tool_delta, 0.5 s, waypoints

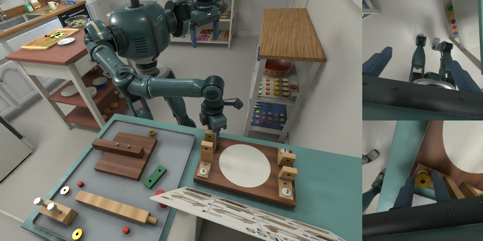R 70 537 452, 2 100 -2, 31 -2 -95, 34. L 74 327 818, 0 100 0, -81 0 -59, 110. Base. Camera 613, -7 70 71, 100 10 0

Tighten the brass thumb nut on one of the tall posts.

R500500500500502380500 L500500500 B500500500
